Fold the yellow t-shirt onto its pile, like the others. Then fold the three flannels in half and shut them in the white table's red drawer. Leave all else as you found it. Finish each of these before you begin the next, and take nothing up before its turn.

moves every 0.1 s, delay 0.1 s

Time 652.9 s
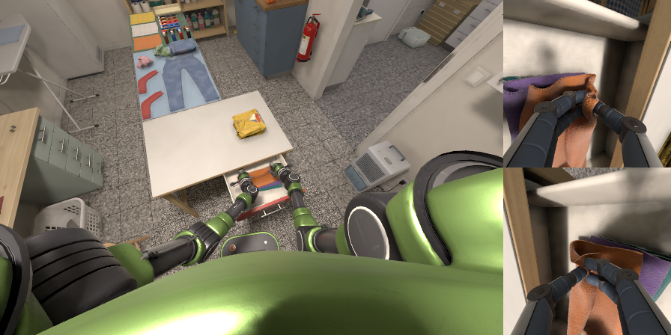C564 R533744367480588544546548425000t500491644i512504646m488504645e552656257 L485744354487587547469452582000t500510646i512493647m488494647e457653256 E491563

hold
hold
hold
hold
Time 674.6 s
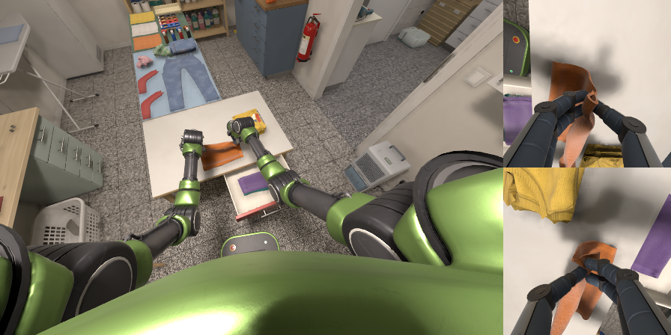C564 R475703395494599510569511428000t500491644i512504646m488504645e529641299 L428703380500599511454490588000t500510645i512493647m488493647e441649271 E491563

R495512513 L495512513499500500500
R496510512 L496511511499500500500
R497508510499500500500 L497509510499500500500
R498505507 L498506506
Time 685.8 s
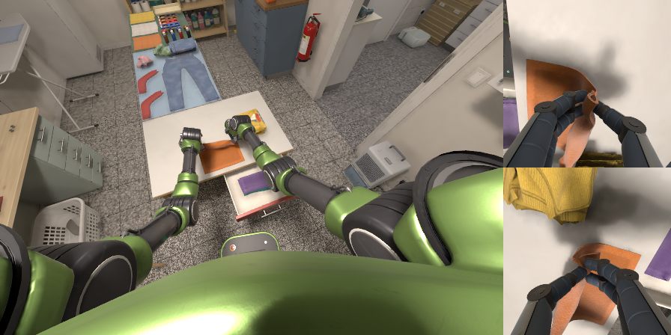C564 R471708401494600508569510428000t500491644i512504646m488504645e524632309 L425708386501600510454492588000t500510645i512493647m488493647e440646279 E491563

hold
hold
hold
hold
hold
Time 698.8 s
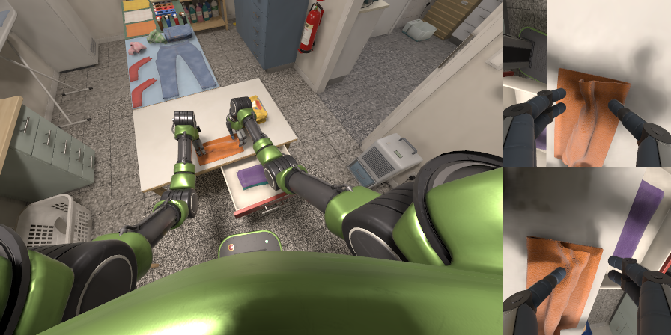C564 R480690385506596473565476428061t500460646i512538647m488538647e525632309 L430692373512597479458524587061t500540645i512462647m488462646e439643284 E491563

R503499496 L502498496
hold
hold
hold
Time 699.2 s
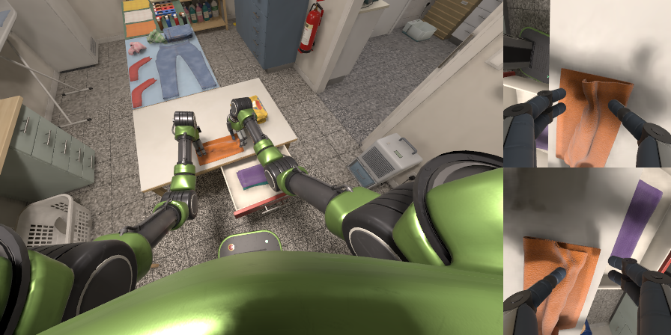C564 R481690385506596473565476428061t500460646i512538647m488538647e526633308 L431692372512597479458524587061t500540645i512462647m488462646e439643283 E491563

hold
R499497502t500508500i500492500m500491500 L500497501t500492500i500508500m500508500
R498496505501500501500t500512500i500488500m500488500 L499495503501500501500t500488500i500512500m500512500
R497494508502500501500t500512500i500488500m500488500 L498493505t500488500i500512500m500512500
R497494510t500503499i500497499m500497499 L498492506502500502500t500497499i500503499m500502499
R496494512503499500500t500512497i500491498m500490498 L498492507502499502500t500488497i500510498m500509498
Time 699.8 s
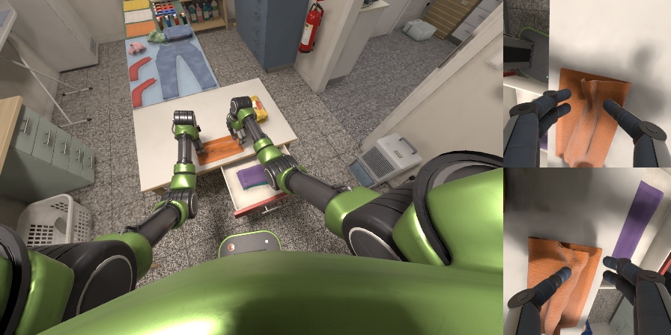C564 R480689386506596474566477428042t500470646i512529647m488528647e526632309 L430691373511597479458524587042t500530646i512471647m488471647e439643284 E491563

R496495513503499500500t500503499i500498499m500497499 L497492508502499502500t500498500i500502500m500501500
R495495514503499501500t500512497i500490498m500490498 L497493509502499502500t500488497i500509498m500509499
R495497514503499501500t500498502i500500501m500501501 L496494510502499502500t500502501i500500501m500500501
R495497516504499501500t500504500i500497500m500496500 L496496511502500502500t500495499i500505499m500504500
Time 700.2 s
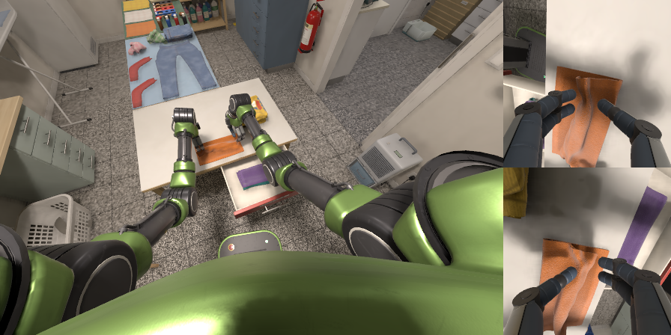C564 R479688390506597477566479428029t500477644i512524645m488522646e524629312 L429689376509598481456521587030t500523644i512476646m488476646e439642285 E491563

R495499516504499501500t500495502i500503501m500504501 L496499511503500502500t500505502i500498501m500498501
R494500517504500501500i500502501 L495502512503500502500
R493502518504500501500 L495504513504500501500i500497501
R493504519504500501500 L495506513504500501500
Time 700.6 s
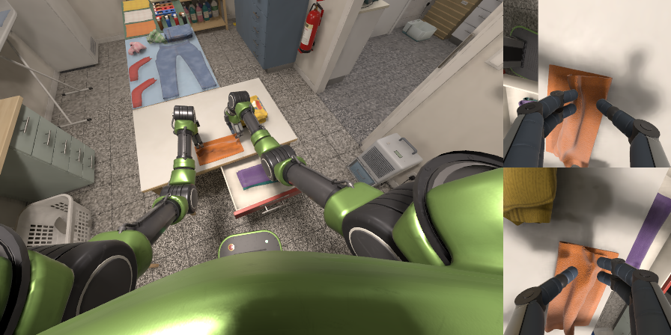C564 R477687396505598480567482428029t500477645i512523646m488522646e523625316 L428688380507598484456518588029t500523645i512478646m488477646e439640288 E491563

R493506518505500502500 L495508511504500501500
R494508515505500502500 L496509508
R496510511504500502500 L498509505503500501500
R498510507503500501500 L500510502
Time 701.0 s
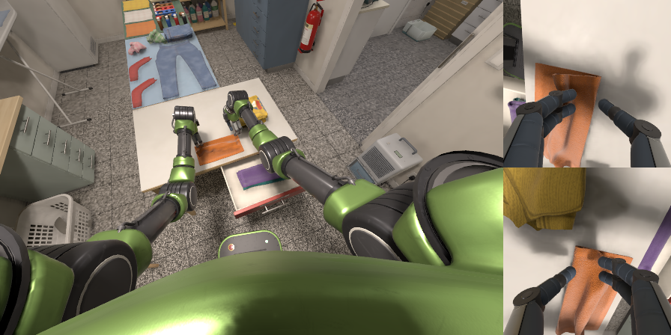C564 R474690402503599485567486427032t500475645i512524647m488524646e521619320 L426691384507599487456514588032t500525645i512476647m488476646e439639289 E491563

R499511503503500501500 L501511501
R501512500 L501512499
R501515497 L501513498
R502515496 L501513496
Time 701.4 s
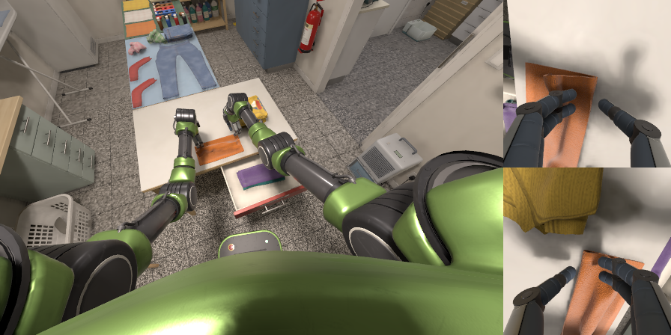C564 R473693404502599488567489427032t500475645i512524647m488524646e520617321 L426694385506599489456513589032t500525645i512476647m488476646e439639289 E491563

R502513496 L501511496
R502509496 L501507497
hold
hold
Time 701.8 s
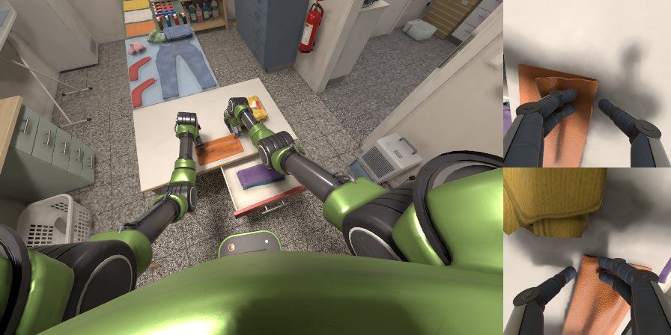C564 R474698404502599488567490427032t500475645i512524647m488524646e520616322 L426698384506599489455513589032t500525645i512476647m488476646e439640288 E491563

L501500499
hold
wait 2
R500500497 L501500499
R499502496 L501502498
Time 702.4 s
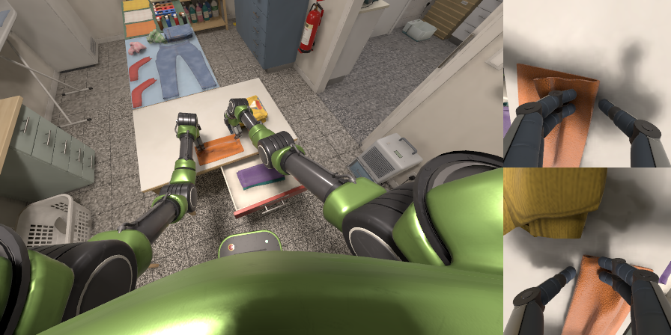C564 R474699404502599488567490427032t500475645i512524647m488524646e520616322 L426699384506599489455513589032t500525645i512476647m488476646e439640288 E491563

R498503496 L501503498
R498504496 L500504498
R499504496 L500504499
L500504499
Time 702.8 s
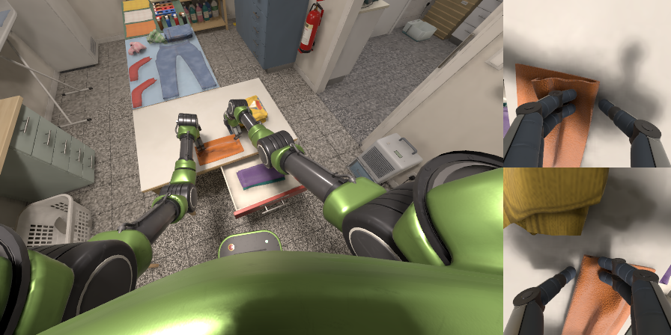C564 R473700403502599488567490427032t500475645i512524647m488524646e519616322 L426700384506599489456512589032t500525645i512476647m488476646e439640288 E491563

hold
hold
Rm500500501
L501503498
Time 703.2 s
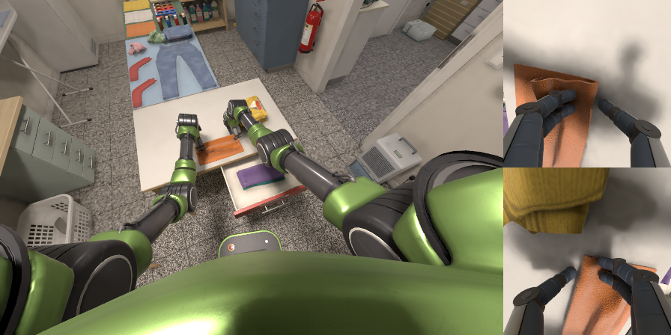C564 R472700404502599489567490427031t500476645i512524647m488524647e519615323 L426700385506599490455512589031t500524645i512476647m488476646e438640289 E491563

Ri500499500
Lt500502501
Rt500499501
hold
Rt500498501 Lt500502501
hold
Rt500504500i500496500m500495500 Lt500497501i500504500m500504501
R502503496t500505500i500495500m500494500 L501503497t500496500i500505500m500505500
R503503495 L502503496t500495500i500505500m500505500
R504503494t500505500i500495500m500494500 L502503495t500494500i500505500m500506500
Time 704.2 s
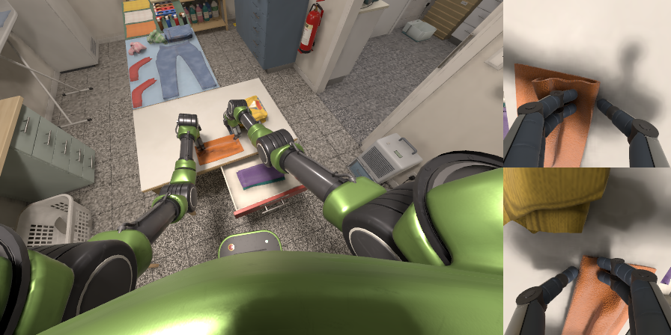C564 R472700404502599489568490427025t500479645i512522646m488521647e519615323 L426700385506599490455512589027t500522646i512478647m488478647e439640289 E491563

R504502494t500505500i500495500m500494499 L502502495t500495500i500505500m500506500
R504502495t500505500i500496500m500494500 L502502495t500495500i500505500m500505500
R503502495t500505500i500496501m500494500 L502502496t500495500i500505500m500506500
R503502495t500505500i500496501 L502502496t500494500i500505500m500506500
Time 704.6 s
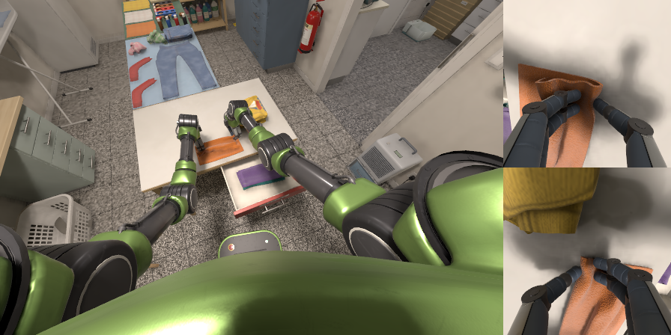C564 R473700403502599488567490427015t500484646i512517646m488516647e520618321 L426700384506599489456512589017t500517646i512483647m488483647e439640288 E491563

R503503495t500505500i500496501m500494500 L502503496t500494500i500505500m500506500
R504503495t500506500i500495500m500494500 L502503496t500494500i500505500m500506500
R504503495t500506500i500495500m500494500 L501503496t500494499i500505500m500507499
Rt500506500i500495500m500494500 L501503496t500497499i500505500m500501499
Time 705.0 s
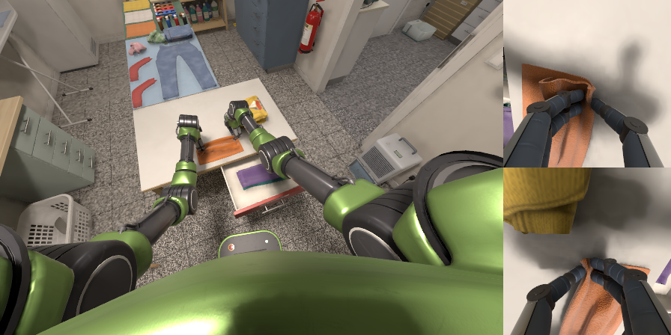C563 R474700402502599488568490427005t500489646i512512647m488511647e520620320 L427700383506599489456512589009t500513647i512487647m488486648e439641287 E491563

Rt500504499i500495500m500493499 Lt500498499i500506500m500501499
Rt500502499i500494500m500492499 Li500506500
Rt500504498i500498499m500496498 L500502498t500497498i500502499
Rt500515494i500491496m500489495 L500503498t500487494i500509496m500509497
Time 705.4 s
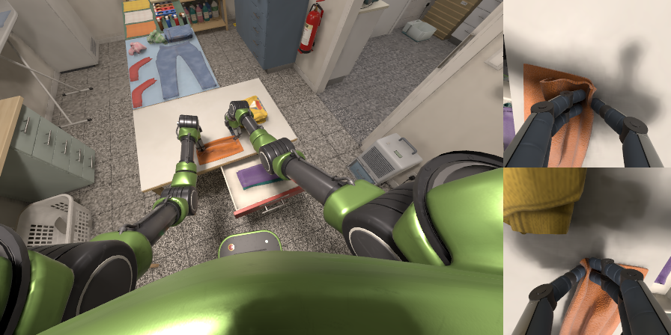C563 R474700402502599488568490427004t500488647i512510647m488509648e521621320 L427700383506599489456512589008t500513647i512490648m488486647e439641287 E491563

R501503498t500525487i500484492m500482491 Lt500477488i500516492m500517493
Rt500531482i500478489m500476488 Lt500471484i500522489m500523490
Lt500474485
Li500520490
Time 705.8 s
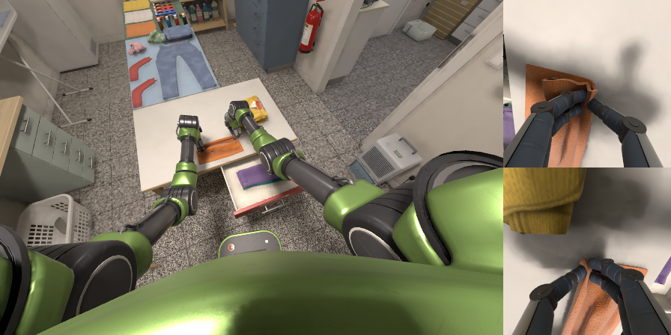C564 R474700401502599488567490427001t500491646i512509646m488509647e521621319 L427700382506599489456512589002t500508644i512491646m488487647e439641286 E491563

Ri500479490
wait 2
R501498498 L500499498501500501500
R501494497501500500500 L500494498
R502489497502500500500 L500490497502500501500
R502485496 L500485496503501501500m500522489
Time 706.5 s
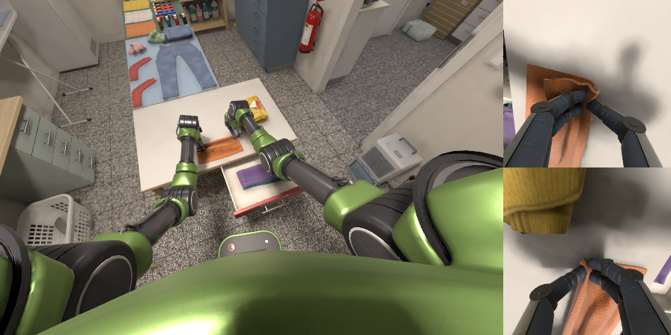C564 R474699401502599488568490427001t500491646i512509646m488509647e521622318 L427699382506599490455512589001t500507644i512491646m488487647e439642286 E491563

R503480495503500501500 L501482495503501501500
R504479494503500501500 L501480495503501501500
R504477493503500501500 L502479494503501501500
R504477493503500501500 L502477494504501502500
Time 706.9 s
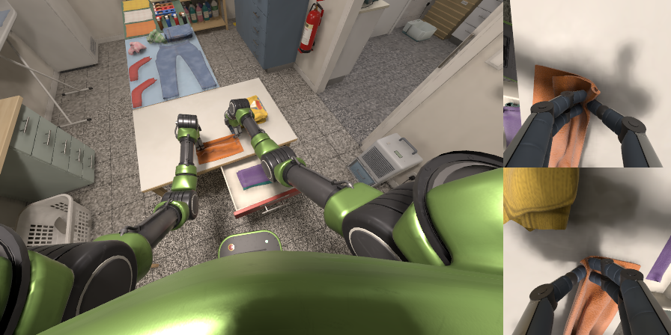C564 R475694400502600491568492427000t500491646i512509646m488509647e523627314 L428694381505600492456509589001t500507644i512491646m488487647e440643283 E491563

R504476492504500501500 L503476492504500502500
R505475490504500501500 L504475490504500502500
R506474487504500502500 L505474488504500501500
R506473486504500502500 L506474486504500501500
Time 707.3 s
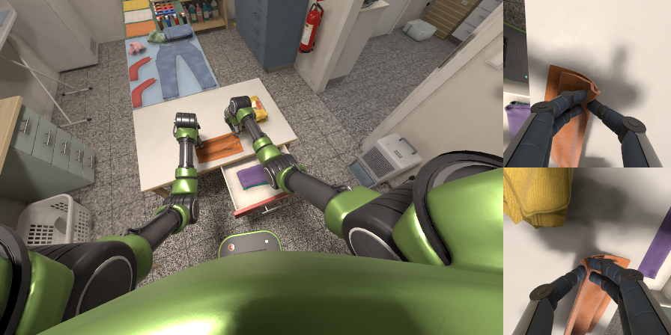C564 R476687398500600495568496426000t500491646i512509646m488508647e525632309 L428687379503600497456504590001t500507644i512491646m488487647e440645279 E491563

R506474484504500502500 L506475485503500502500
R507475483504500501500m500477488 L507475484503500502500
R507477483503500501500 L507476483504500502500
R508478483503500501500 L507477483504500501500
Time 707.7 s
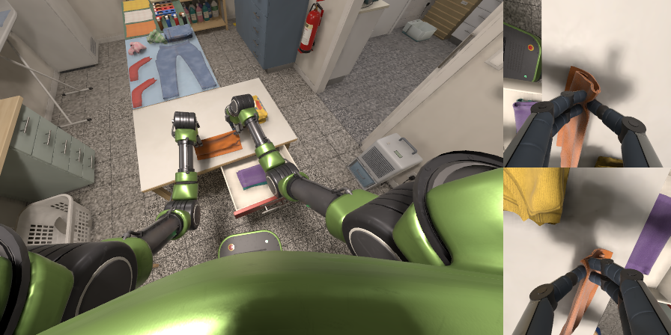C564 R478679394498600500568501426000t500491646i512509646m488508647e528637304 L430679375501600501456500590001t500507644i512491646m488487647e441647275 E491563

R509479482503500502500 L508479483504500501500
R511480482503500501500 L510480483503501501500
R513482483503500501500 L512482484503501501500
R514484484503500501500 L514483484502501501500
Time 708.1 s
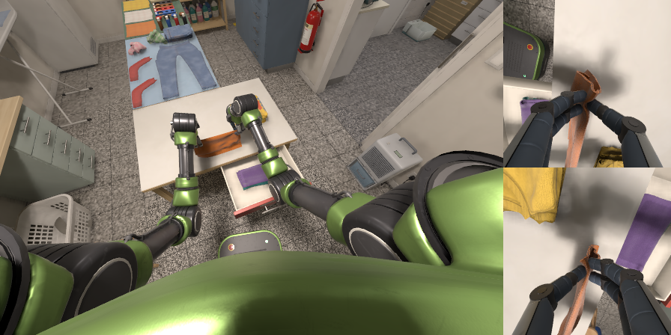C564 R480672388497600503568505427000t500491646i512509646m488508647e530641299 L432672370500600505457495590001t500507644i512491646m488487647e443649271 E491563

R515486484 L515485485502501501500
R515487484502500501500 L515486485502501501500
R515488485502500501500 L515488485502500501500
R514489486502500501500 L514489487502500501500
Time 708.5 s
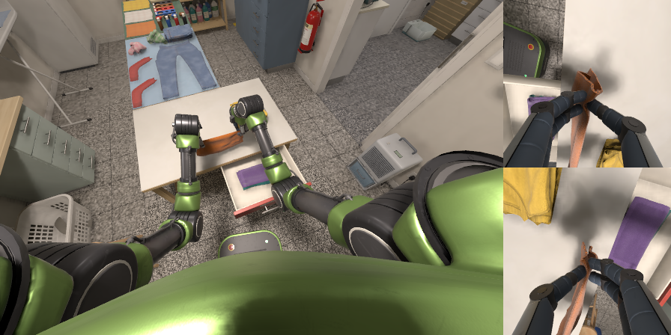C564 R485667384496600506568508427000t500491646i512509646m488508647e533644294 L437668365499600508458492590001t500507644i512491646m488487647e444651267 E491563

R513491487 L513491488502500501500
R512493488502500500500 L511493489
R508495492501500500500 L508495492
hold
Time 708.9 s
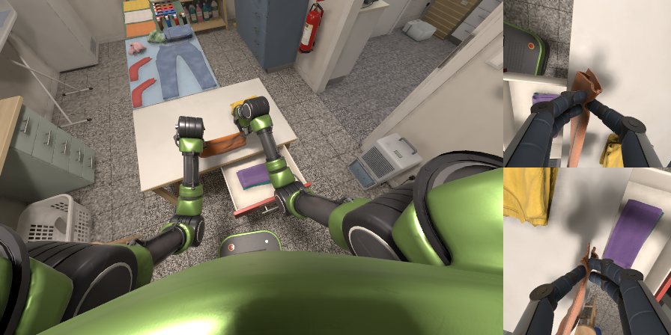C564 R489664380495600508567510427000t500491646i512509646m488508647e536647290 L441665362498599510458490590001t500507644i512492646m488487647e445652264 E491563

R502498498
L500499499
hold
hold
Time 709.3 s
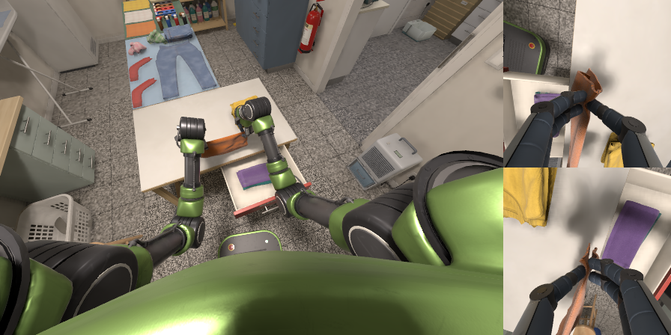C564 R490664379495599509567510427000t500491646i512509646m488508647e536647290 L442664361497599510458490590001t500507644i512492646m488487647e445652264 E491563

hold
hold
hold
hold
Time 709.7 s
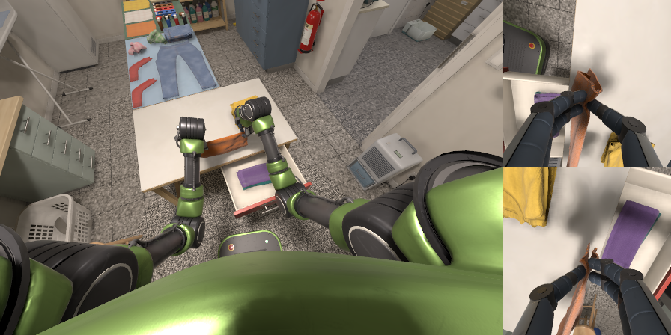C564 R490664379495599509567510427000t500491646i512509646m488508647e536647290 L442664361498599510458490590001t500507644i512492646m488487647e445652264 E491563

hold
hold
hold
hold
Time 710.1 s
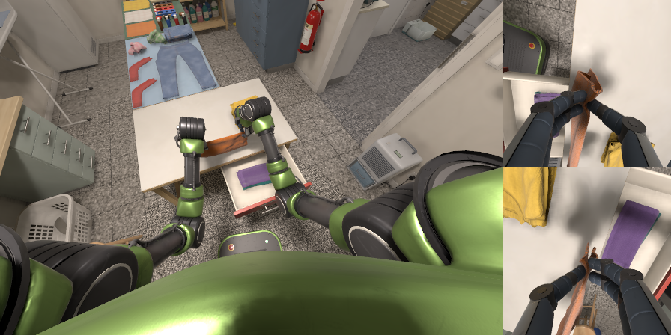C564 R490664379495599509567510427000t500491646i512509646m488508647e536647290 L442664361498599510458490590001t500507644i512492646m488487647e445652264 E491563

hold
hold
hold
hold
hold
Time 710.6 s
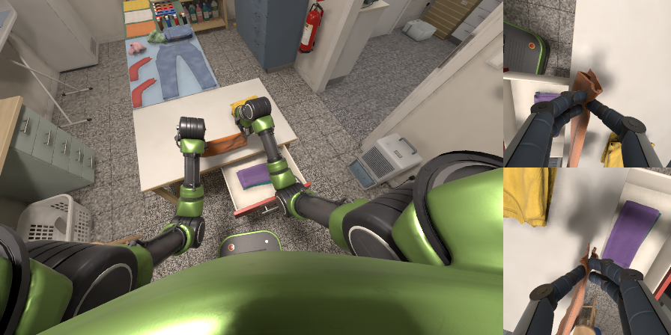C564 R490664379495599509567510427000t500491646i512509646m488508647e536647290 L442664361498599510458490590001t500507644i512492646m488487647e445652264 E491563

hold
R506500497 L506499497501501500500
R512500495 L512499496
R518500494501501501500 L518500494
R521500493501502501500 L521500493
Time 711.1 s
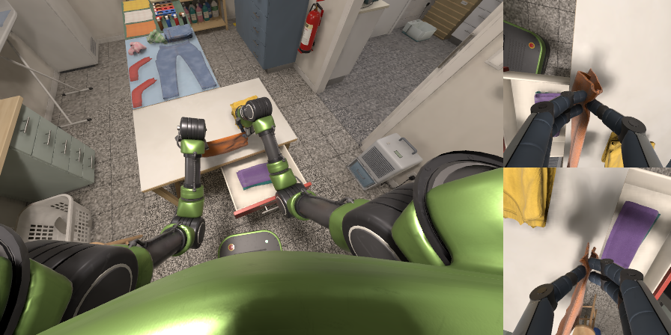C564 R491664378495599509567510427000t500491646i512509646m488508647e537648289 L443664360498599511458489590001t500507644i512492646m488487647e446652263 E491563

R523501493 L524501492
R525502492500502500500 L525502492
R526502492500502500500 L527503492501501500500
R528503492500503500500 L528503493
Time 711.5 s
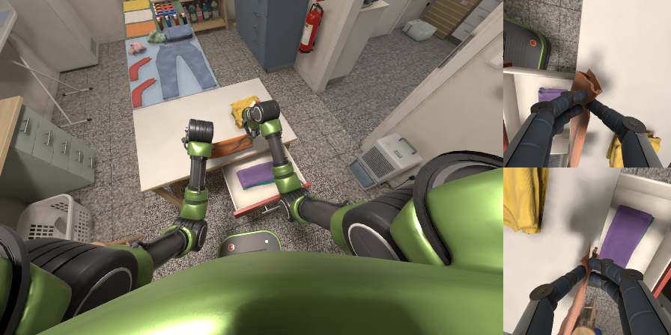C564 R498664377494599510566511426000t500491646i512509646m488508647e540649286 L450664359498599511459489590001t500507644i512492646m488487647e447652262 E491563

R529504492 L530503493
R530504492501503500500 L530504493501501500500
R531506493501503500500 L531506493
R531506493501503501500 L530507494501501500500
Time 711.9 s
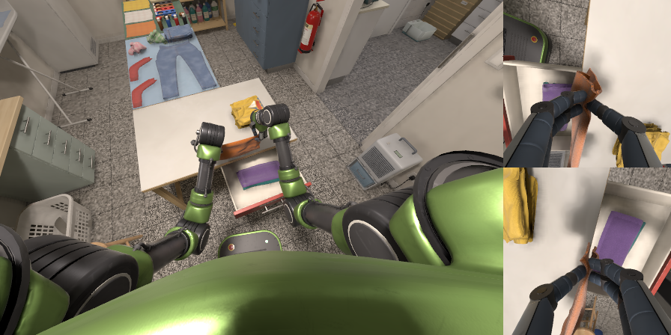C564 R507666374494599510564511424000t500491646i512509646m488508647e544651282 L459666357498599512460488591001t500507644i512492646m488487647e449653260 E491563

R530508493501503501500 L530508495501501500500
R531508494501503501500 L530509496502501500500
R531512494501503500500 L531512497502502500500
R532514495502504500500 L532515497502502501500
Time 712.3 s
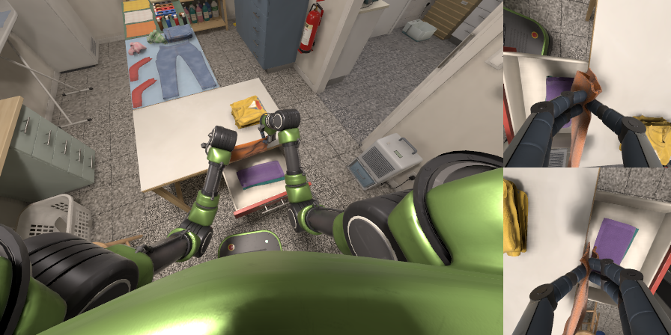C564 R517668373494599511561513422000t500491646i512509646m488508647e547653277 L469668355497599513460487591001t500507644i512492646m488487647e451653259 E491563

R532518495502504501500 L531519497502502501500
R530520496503504501500 L528521498503502501500
R526522497502503501500 L524522499
R521522498503503501500 L519523499503502500500
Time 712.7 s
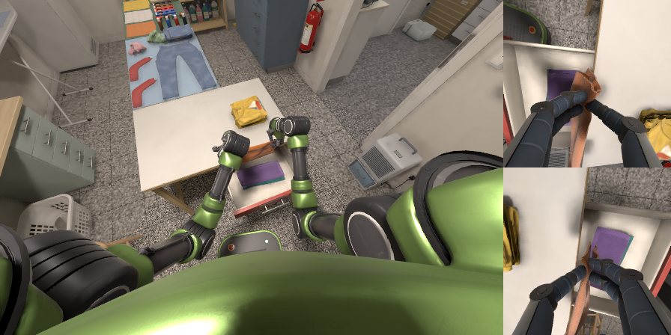C564 R527673372493599513558515420000t500491646i512509646m488508647e550654271 L479674355497599515463485591001t500507644i512492646m488488647e453653258 E491563

R515522499 L513522500503501500500
R510522499503502501500 L508522500503501501500
R506522500504501501500 L504521501504500501500
R504522500504501501500 L503521501504500501500
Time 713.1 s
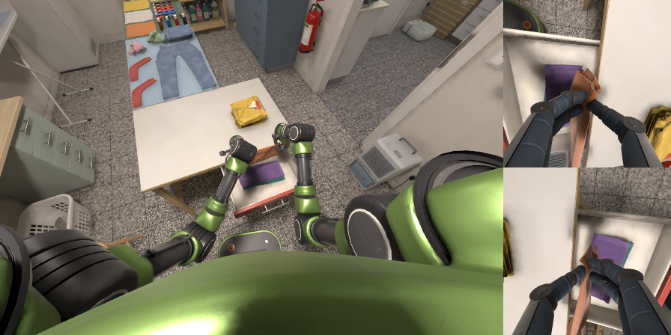C564 R533681372492598516556517419000t500491646i512509646m488508647e551655266 L484681355496598518464482591001t500507644i512492646m488488647e454654256 E491563

R503521501504501501500 L501520502504500501500
R502520501504500501500 L501519502
R500519502 L499518502503500501500
R500517502503500500500 L499516503
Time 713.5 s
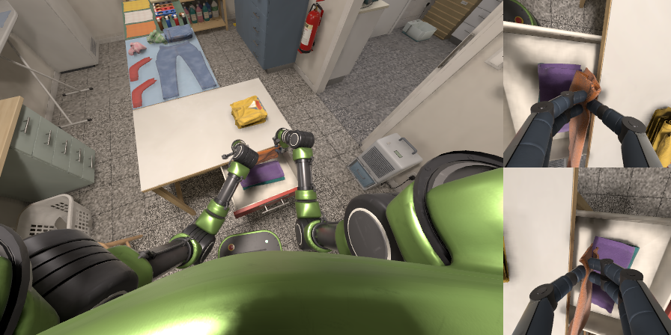C564 R534688372491598520555521419000t500491646i512508646m488508647e552656263 L485688356495598522464478591001t500507644i512492646m488488647e453654254 E491563

R500511501
R499506500 L499505501
L499501499501500500500
L499500499
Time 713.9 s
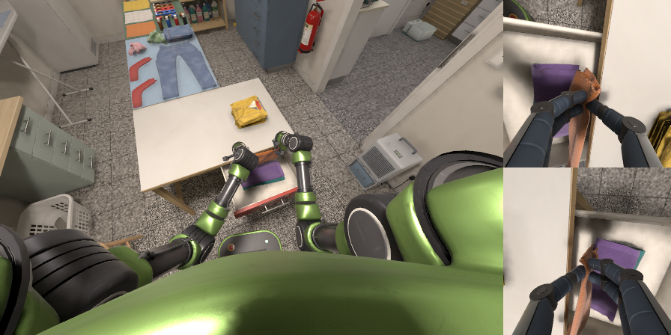C564 R534692373491597522555523420000t500491646i512508646m488508647e552656261 L485692357494597523464476590001t500507644i512492646m488488647e453654253 E491563

R500499499
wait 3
R499499500
hold
hold
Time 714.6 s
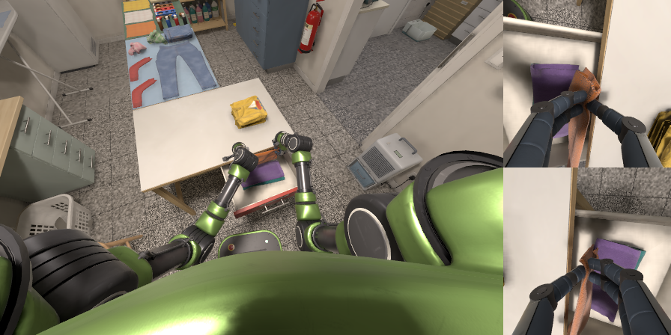C564 R534692373491597522555523420000t500491646i512508646m488508647e552656261 L485692357494597524464476590001t500507644i512492646m488488647e453654253 E491563

hold
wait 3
R499501500501500501500 L499502500501500500500
R498504502 L499505502
R498507502 L498508503
